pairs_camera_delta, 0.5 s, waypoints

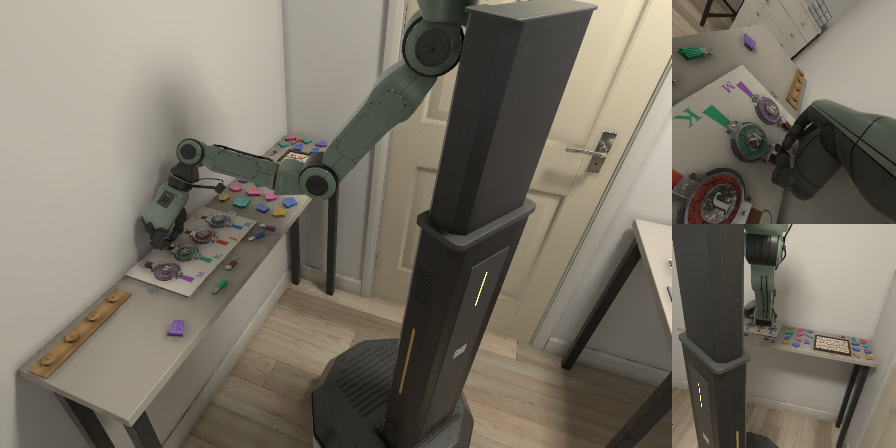R -464 52 1158, -25 71 66, -42 54 -73, 2, tips 23 40 129, 24 69 131, 8 54 76, -13 52 67. Base. Camera 787, 3 -80 -60

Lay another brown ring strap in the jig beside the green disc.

position x=-2 y=+8 z=+9 rotation rx=+0.1 ry=+0.4 rz=+0.4 grip=-2 thumb thumb_x=+2 thumb_y=+10 thumb_z=-4 index index_x=+2 index_y=-9 index_z=-5 middle middle_x=+0 middle_y=-1 middle_z=+1 ring ring_x=+0 ring_y=-1 ring_z=+0
